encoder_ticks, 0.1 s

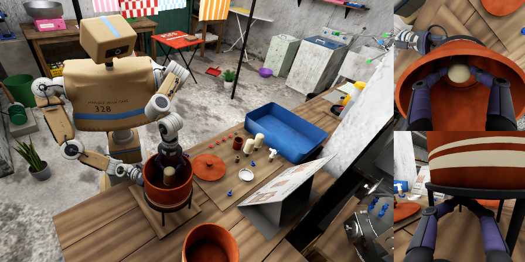R joints 41 -6 -94 56 43 2 139, 486 159 104, 68 71 17, 73 -69 -2, 0, tips 0 -7 145, 0 7 146. L joints 127 -3 -141 58 -64 57 32, 499 175 224, 0 0 -100, 44 90 0, 39, tips 0 28 145, 0 -28 146. Torso joints 461. Base. Camera 1032 44 907, -70 30 -65, 33 94 9
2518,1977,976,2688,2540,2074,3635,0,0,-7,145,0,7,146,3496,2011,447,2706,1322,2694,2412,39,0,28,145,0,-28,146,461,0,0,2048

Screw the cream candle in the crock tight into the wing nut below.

2518,1979,976,2690,2540,2074,3635,0,0,19,130,0,-31,119,3503,2010,436,2717,1345,2697,2238,25,0,21,144,0,-17,144,460,0,0,2048
